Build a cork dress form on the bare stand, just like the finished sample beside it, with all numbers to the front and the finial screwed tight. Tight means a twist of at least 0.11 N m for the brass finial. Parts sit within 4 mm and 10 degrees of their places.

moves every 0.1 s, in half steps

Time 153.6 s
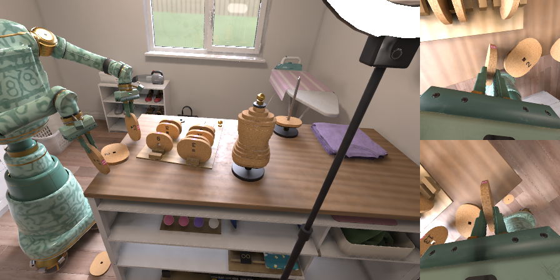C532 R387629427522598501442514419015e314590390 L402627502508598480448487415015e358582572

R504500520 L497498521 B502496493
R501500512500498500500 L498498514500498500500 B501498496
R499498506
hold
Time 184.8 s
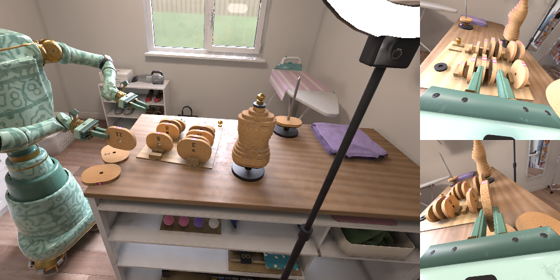C532 R392630459597517485485500401015e318603400 L420621515593529477476501403029e343582592

L493480477501504512500
L497492492
hold
hold
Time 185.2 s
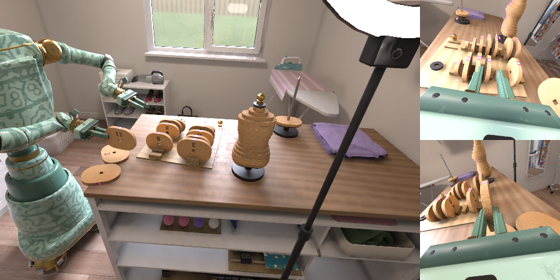C532 R392630459597518485485500401015e318603400 L419618512591534475474500403029e344582591

R499498497
R497498497 B500501501
R496500494 B500502501
R496500489 B500504502
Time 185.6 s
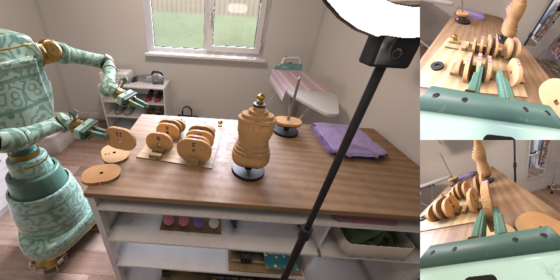C532 R392630459597518485485500401015e318603399 L420618513591534476474500403029e344582592

R493498486498502499500 B501505503
R490498482 B501506504
R490500478500502500500 B500508504
R490498473 B500509505
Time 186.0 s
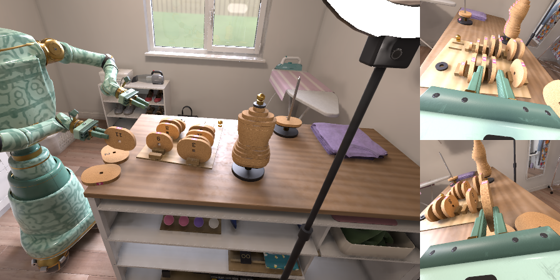C532 R392630459597517485485500401015e319603399 L420618517591534477475500403029e344582595

R488498473500502500500 B501509506
R487498470501504498500 B501511507
R487500466 B501512507
R487498466498504499500 B501513507
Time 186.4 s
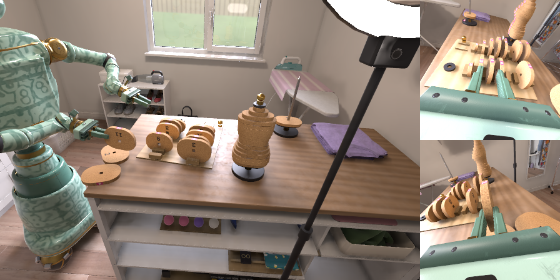C532 R392630459597517485485500401015e320604398 L422618525591534479477500403029e344582600

R484498462 B500513508
R483500459500504500500 B500514509
R481500456500504500500e485494467 B501515509
R482498457500504500500e485492465 B501516509
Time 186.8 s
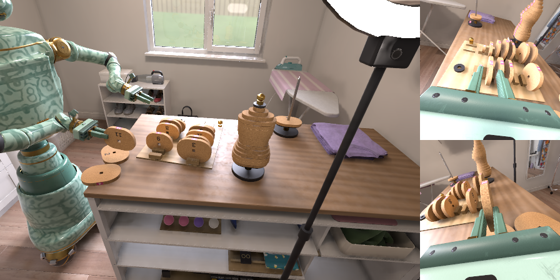C532 R392630458597517485485500401015e321603398 L423618535592534481480500402029e343582608

R483498455500504500500e484496464 B501516510
R481500454501506498500e479498464 B501517510
R480498451 B501517510
R480498451500504500500 B501517510
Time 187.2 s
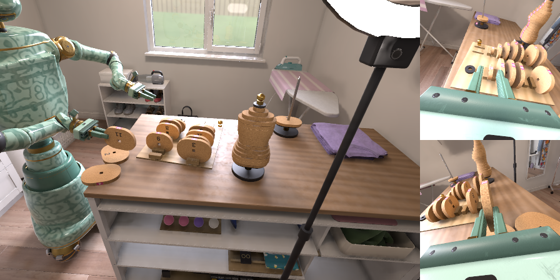C532 R392630458597517486485500401015e323602398 L425618546593534484483500402029e343582616

R479500451498506499500 B501517511
R480500451498506499500 B501517511
R480498451500504500500 B501517510
R480498451500504500500 B501517510
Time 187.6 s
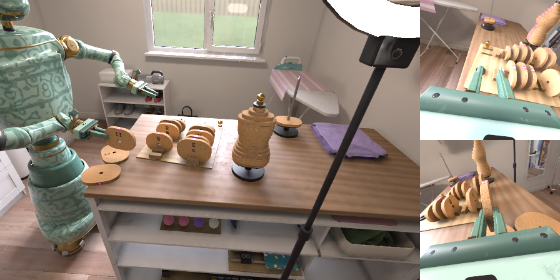C532 R392630458597518485485500401015e323601398 L426618557593534486486500401029e342582625

R480500451500504500500 B501517510
R481500454501504498500e479486468 B501517510
R481498454501506498500 B501516510
R482498457 B501516509
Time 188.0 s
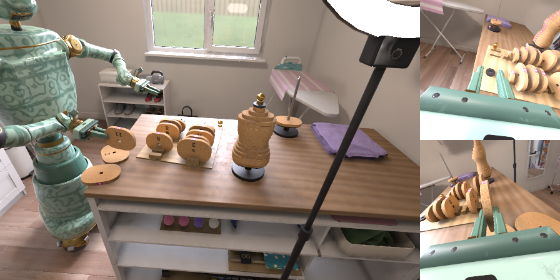C532 R392630458597517485485500401015e324598399 L426618568593534489489500401029e340582634

R482498457500504500500 B501515509
R485498460498504499500 B501514509
R484500462500504500500 B500513508
R485500465500504500500 B500512507
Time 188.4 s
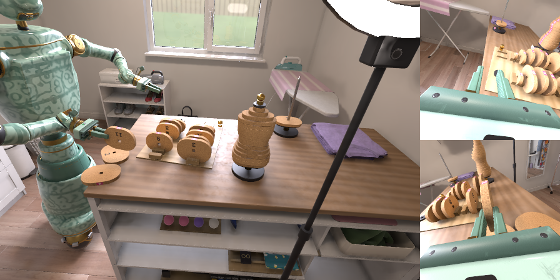C532 R392630458597518485485500401015e323596400 L427618578594534492491500400029e339582641

R486498467 B501512507
R487498470 B501511507
R490500473500502500500e488486483 B501509506
R491500476500504500500 B500508505
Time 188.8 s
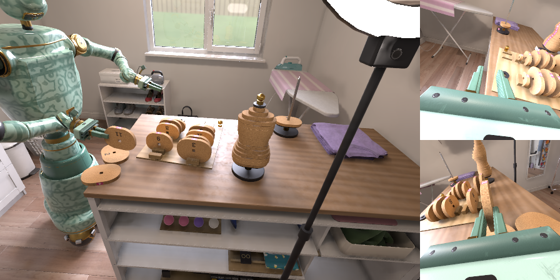C532 R392630459597517485485500401015e323593401 L427618585594534493493500400029e338582647

R492498479 B500507504
R491498485 B500506503
R494500489 B501505503
R496500489 B501504502
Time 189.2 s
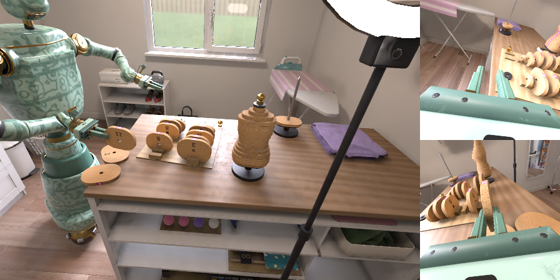C532 R392630459597517485485500401015e323592402 L427618588594534494494500400029e337582650

R497500492
hold
hold
hold
L500500500
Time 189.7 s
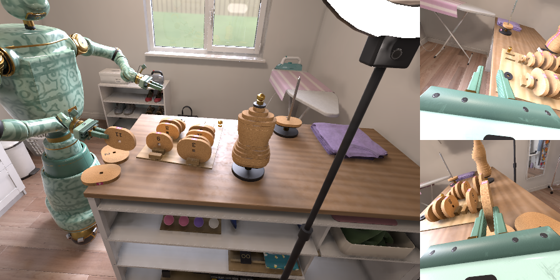C532 R392630458597518485485500401015e323591402 L427618588594534494494500400029e337582651

hold
hold
R495500524499496497500
R492502551501490494500
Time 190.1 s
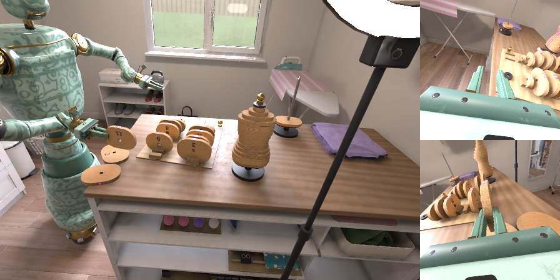C532 R391630462598516487487500401015e323592402 L427618588594534494494500400029e337582650

R491504573500488491500
R495506583498490490500
R506508584498494490500e537546563
R519508579500500491500e537544572
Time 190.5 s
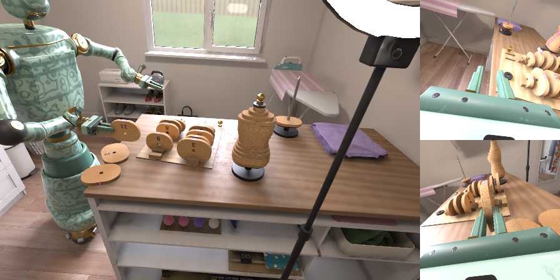C532 R392632479599509493493500400015e329601413 L427618588594534494494500400029e337582650

R532508570500508491500e531546580
R542508561500514491500e528544583
R552508546499514493500
R562508528499510493500
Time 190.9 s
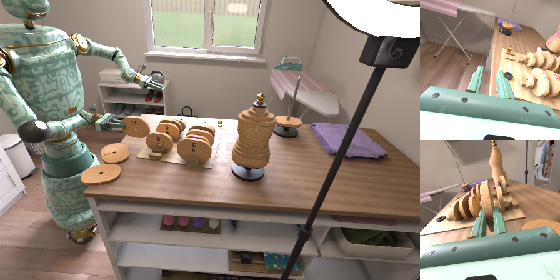C532 R401633491599503483483500401015e335610430 L427618589594534494494500400029e337582650

R568508509500506496500
R569504494
R568504485
R570504481e532470508
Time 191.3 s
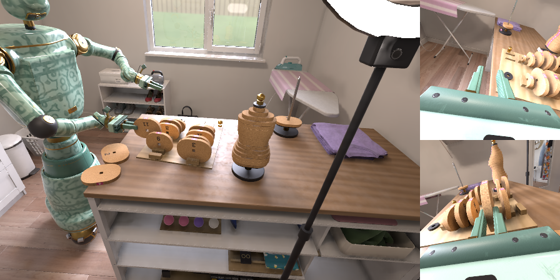C532 R416635490598501481481500402015e341608436 L427618588594534494494500400029e337582650

R569504479e531468510
R568504481e527472512
R564504481e525476513
R557502482
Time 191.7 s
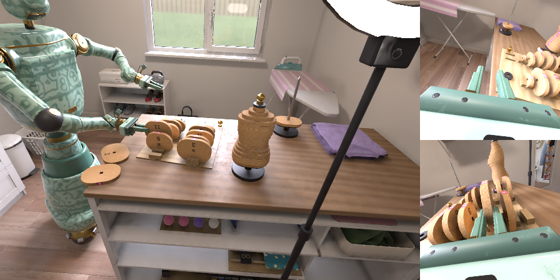C532 R430636486598501482482500402015e347602439 L427618588594534494494500400029e337582650

R534500487
hold
hold
R501498498500502500500
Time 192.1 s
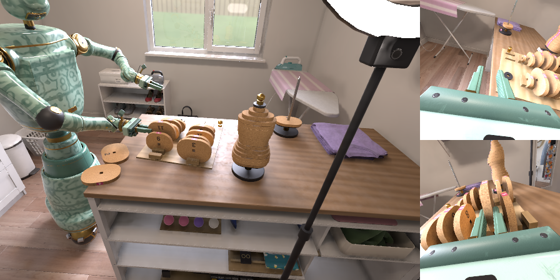C532 R433636485598502482482500402015e348600440 L427618588594534494494500400029e337582650

hold
hold
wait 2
R497498501
hold
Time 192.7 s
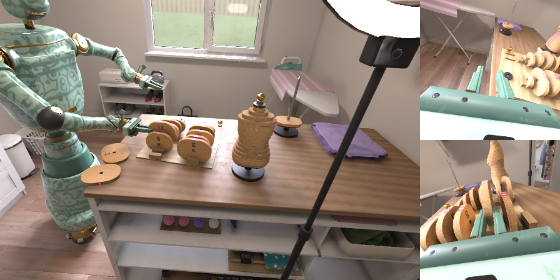C532 R433636485598502481481500402015e348600440 L427618588594534494494500400029e337582650

hold
hold
R496506500
R496514500500498500500
R496518500
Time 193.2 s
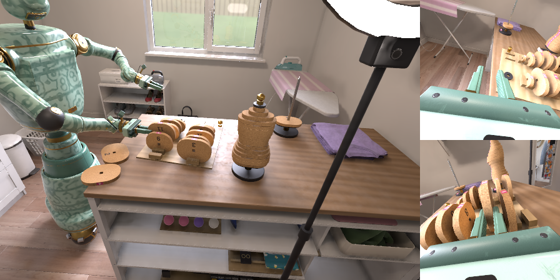C532 R433638485598502482482500402015e348601440 L427618588594534494494500400029e337582650

R498518499
R498518499
R498518499
R500518500
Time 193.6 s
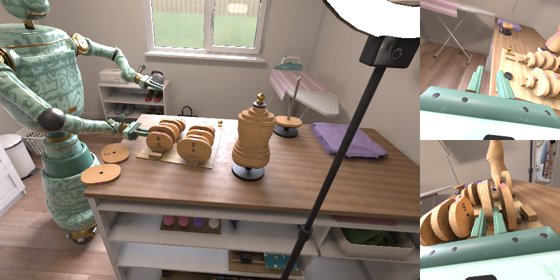C532 R433642485598502482482500402015e347603442 L427618588594534494494500400029e337582650

R500518500
hold
hold
R498504499
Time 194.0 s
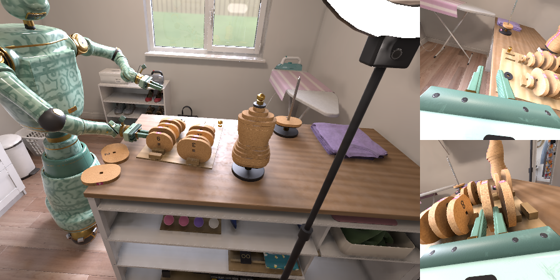C532 R433644485598501482482500402015e347604443 L427618588594534494494500400029e337582650

R498506499500500500511
hold
R497500501
R483496503
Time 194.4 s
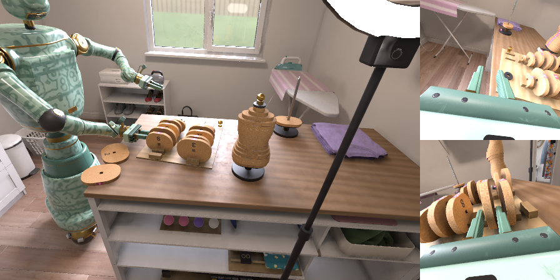C532 R432645485598501482482500402026e347604443 L427618588594534494494500400029e337582650

R464494506
R451492502504500502500
R444490492508498502500e481504460
R431486473519494502500e469496433
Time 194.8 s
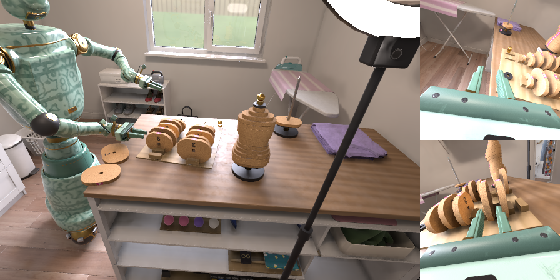C532 R421643485599504483483504402026e343606437 L427618589594534494494500400029e337582650

R421484453529492500500e456490409
R415486441535490501500
R414492439537490501503
R414498439536490503500
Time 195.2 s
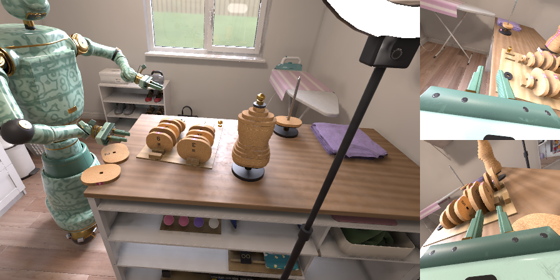C532 R403641473599509492490528405029e332603417 L427618588594534494494500400029e337582650

R413502436536490503500
R415510435537492501500e428468427
R417516436537492501504
R417526436537492501500
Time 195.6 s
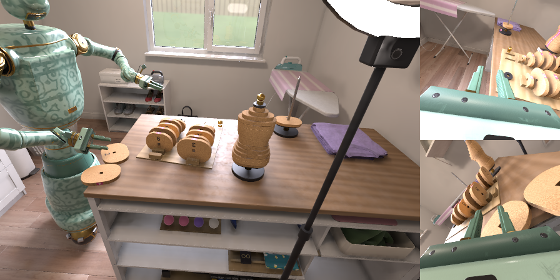C532 R385643459599513502495552415033e317597401 L427618588594534494494500400029e337582650

R420532435536492503500
R424536435536492503500
R432536436536492503504e445470471
R446532440534492502500e459472479
